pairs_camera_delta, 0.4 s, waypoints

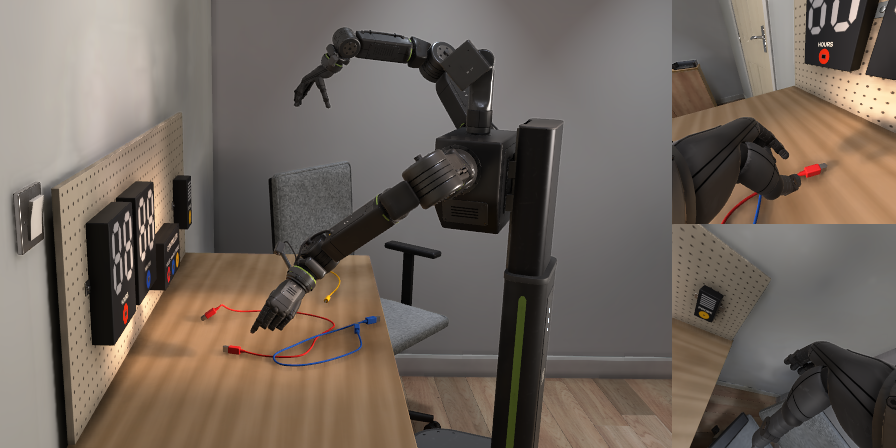R -69 -349 2231, -2 97 24, -92 -11 36, 81, tips 13 -10 103, 18 89 104, 3 90 105, -11 90 102, -24 88 86. L -163 209 1584, -60 75 29, 17 -24 96, 13, tips 12 -21 104, 13 -57 105, 6 -36 63, -8 -33 55, -18 -33 50. Base. Camera 654, 3 -97 -24

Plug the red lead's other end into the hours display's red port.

R: position x=+0 y=+0 z=+0 | L: position x=-42 y=+48 z=+9 rotation rx=-0.3 ry=+5.4 rz=+1.4 thumb thumb_x=+0 thumb_y=+0 thumb_z=+0 index index_x=-1 index_y=+0 index_z=+0 ring ring_x=+0 ring_y=+0 ring_z=+0 little little_x=+0 little_y=+0 little_z=-1 | base forward=+0 left=+0 turn_left=+0.0
